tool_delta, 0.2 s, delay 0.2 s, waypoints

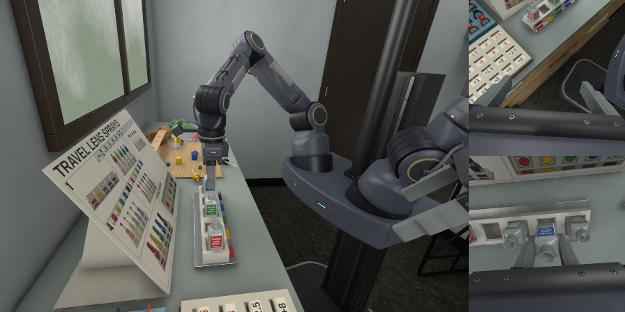R -50 311 582, 0 100 0, -17 0 99, 33. L 255 174 274, -47 81 37, 62 0 79, 110. Base. Camera 410, 2 37 93, 100 -6 0

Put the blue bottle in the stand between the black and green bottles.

R501500509500500502491 L500500500 B501500500
